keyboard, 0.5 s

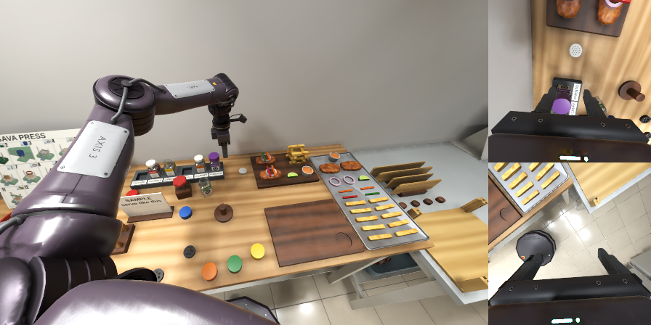R 580 351 32, 0 100 0, 94 0 -34, 110. L -89 474 556, 0 100 -1, 20 0 -98, 54. Base. Head 20 44. Camera 619, 0 70 71, 100 0 0

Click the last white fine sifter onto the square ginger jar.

L> d72 f77 w5 q2
